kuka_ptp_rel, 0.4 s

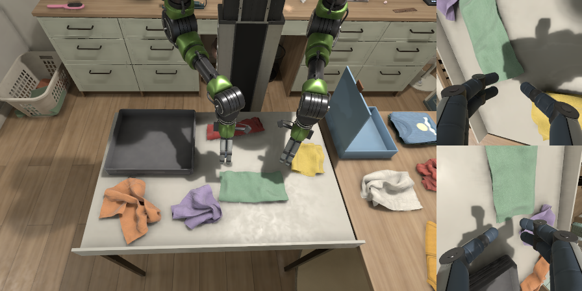R joints -28 -20 105 4 -91 31, 361 -109 85, 55 -3 -84, 84 -5 55, 32, tips 0 -25 145, 12 24 146, -12 24 147. L joints -17 -20 105 -2 -92 -15, 371 119 86, 46 -28 -84, -71 45 -54, 32, tips 0 26 146, 12 -24 147, -12 -24 146. Torso joints 801. Base. Camera 828 -177 868, -55 5 -83, 4 100 3

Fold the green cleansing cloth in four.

R: PTP_REL {A1 -0.15, A2 -0.30, A3 1.79, A4 0.02, A5 -1.48, A6 0.25}
R: GRIP(32.2)
L: PTP_REL {A1 0.03, A2 -0.34, A3 1.83, A4 -0.01, A5 -1.49, A6 -0.08}
